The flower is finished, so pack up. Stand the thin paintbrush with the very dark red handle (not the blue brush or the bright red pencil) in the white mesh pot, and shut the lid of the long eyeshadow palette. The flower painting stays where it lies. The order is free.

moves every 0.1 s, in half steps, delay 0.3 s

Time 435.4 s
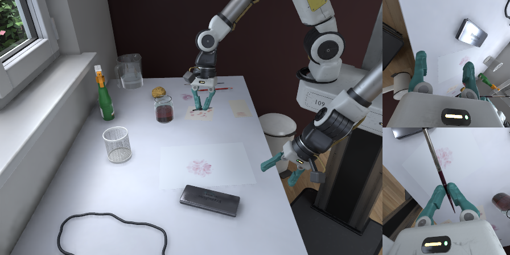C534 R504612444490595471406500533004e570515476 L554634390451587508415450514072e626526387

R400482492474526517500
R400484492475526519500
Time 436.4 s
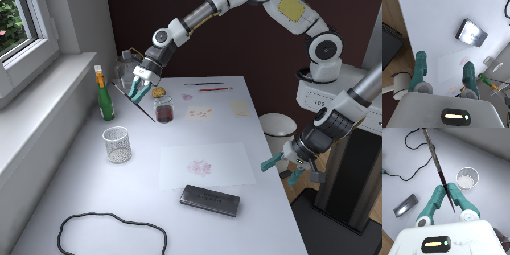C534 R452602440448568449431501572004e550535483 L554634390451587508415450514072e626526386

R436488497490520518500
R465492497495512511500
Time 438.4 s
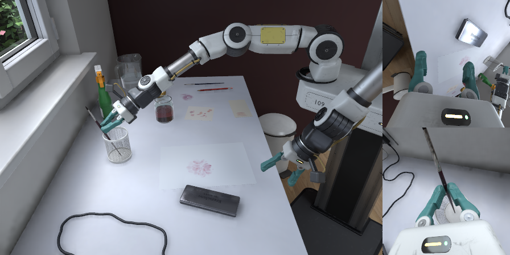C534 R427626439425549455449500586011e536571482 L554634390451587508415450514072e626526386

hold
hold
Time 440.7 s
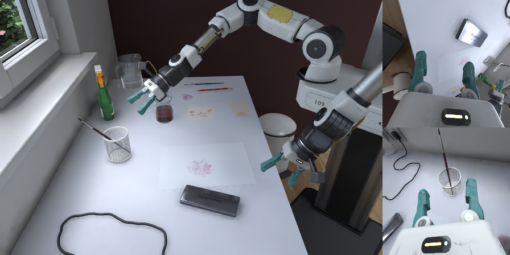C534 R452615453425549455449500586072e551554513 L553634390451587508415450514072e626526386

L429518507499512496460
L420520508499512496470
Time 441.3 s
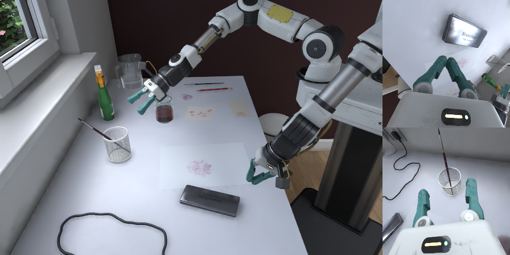C534 R452615453425549455449500586072e551554512 L535639392455588513415453523000e614535396

L446530506
L463532503
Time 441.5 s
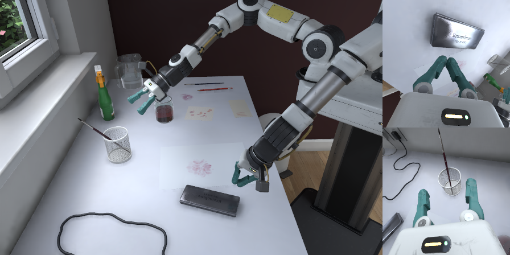C534 R452615453425549455449500586072e551554513 L526642392457589515415455527000e608543400

L481532500
L494528498
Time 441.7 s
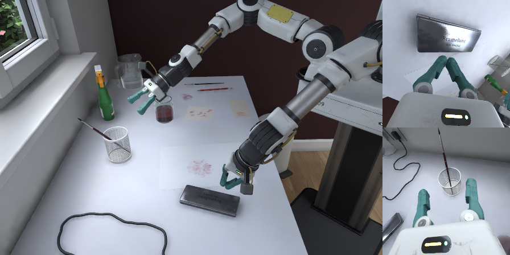C534 R452615453425549455449500586072e551554513 L519645393458589515415455529000e604551402

L501524498
L503518499
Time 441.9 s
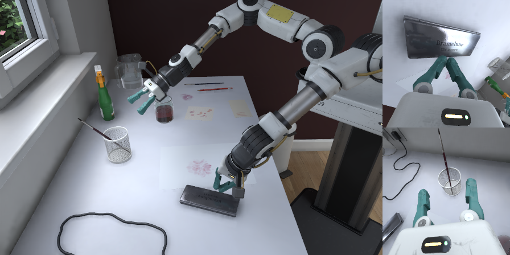C534 R452615453425549455449500586072e551554513 L516649394458590515415455529000e602558403

L503514499
L503518499
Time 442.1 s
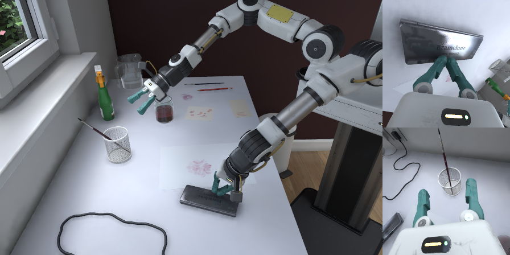C534 R452615453425549455449500586072e551554513 L515652394458589515416455529000e601561402

L503520499
L503524499
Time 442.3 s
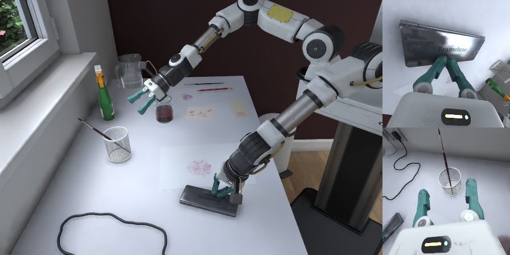C534 R452615453425549455449500586072e551554513 L515653394457589515416455529000e601562402

L503526499
hold
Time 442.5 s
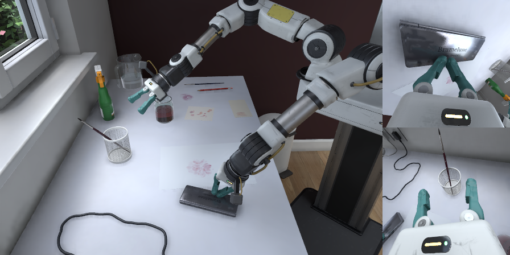C534 R452614453425548455449500586072e551554513 L515653394457589515416454529000e601563402

hold
L503508499
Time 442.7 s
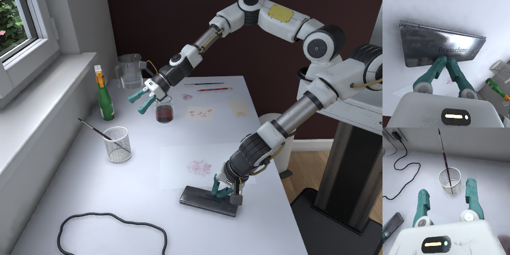C534 R452614453425548455449500586072e551555512 L515653394456589515416454529000e601564402

L504490499501500498522
L511466497e505466510
L519440493499500502540
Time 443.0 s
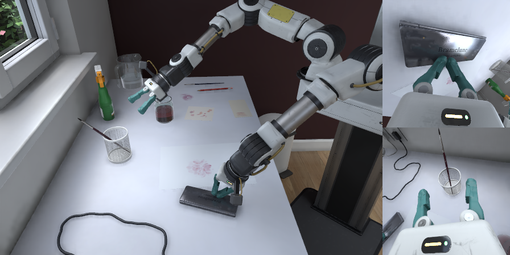C534 R452614453425548455449500586072e551555512 L515653394456589515416454529000e601564402

L535420490499500502540
L548412486500500500540
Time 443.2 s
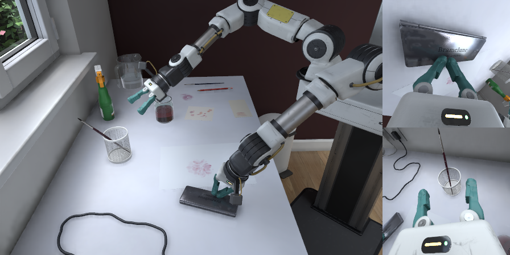C534 R452615453425549455449500586072e551555512 L515653394457589515416455529000e601563402

L556414482501500498540
L557426480501500498538
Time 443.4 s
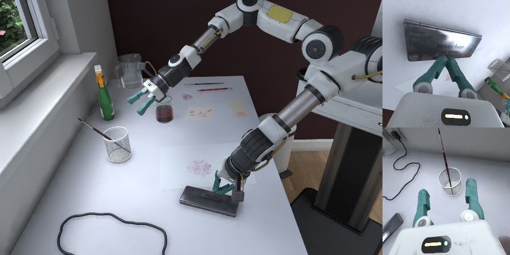C534 R451615453425549455449500586072e551554512 L516648393457589515416454529000e602557403

L547446483
L535466488
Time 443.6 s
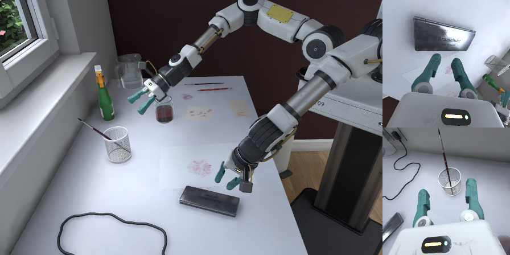C534 R452615453425549455449500586072e551554513 L521639392456589514416454529034e605548402

L521484494
L509494499
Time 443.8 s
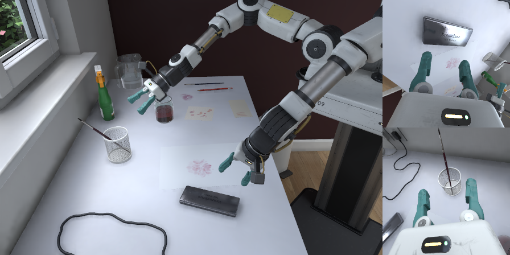C534 R452615453425549455449500586072e551554513 L526631390457589515416454529063e610539402

hold
hold
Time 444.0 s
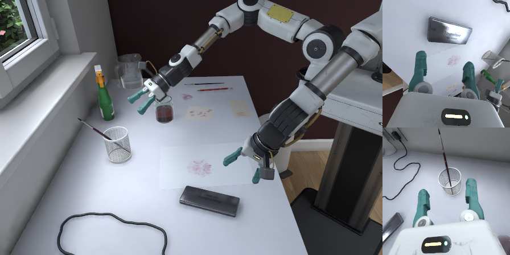C534 R452615453425549455449500586072e551554513 L530628388457589515416454529072e613535401

hold
hold
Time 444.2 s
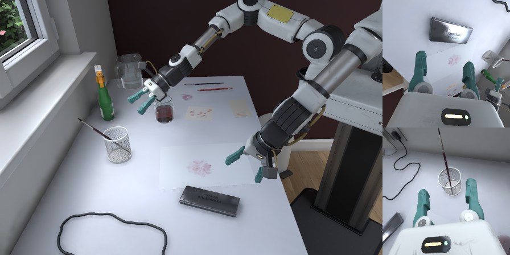C534 R452615453425549455449500586072e551554513 L530627388457589515416455529072e613534401

hold
hold
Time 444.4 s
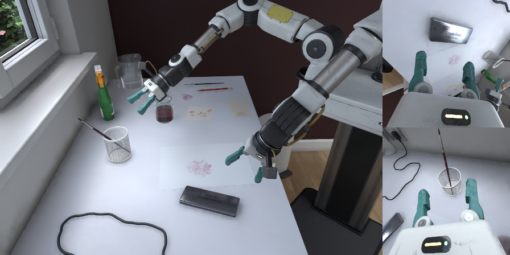C534 R452615453425549455449500586072e551554513 L530627388457589515416455529072e613534401

hold
hold
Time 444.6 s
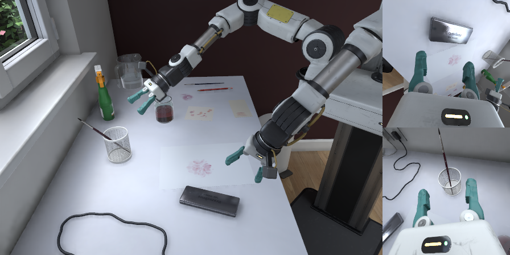C534 R452615453425549455449500586072e551554513 L530627388457589515416455529072e613534401

hold
hold
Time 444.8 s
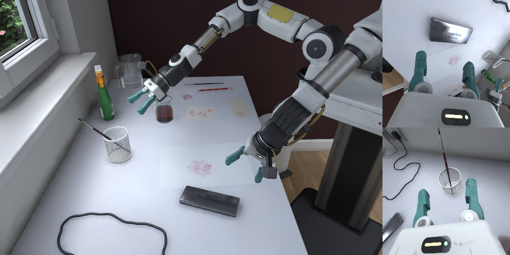C534 R452615453425549455449500586072e551554513 L530627388457589515416455529072e613534401

hold
hold
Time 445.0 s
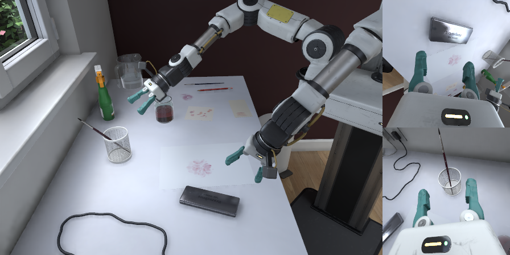C534 R452615453425549455449500586072e551554513 L530627388457589515416455529072e613534401

done
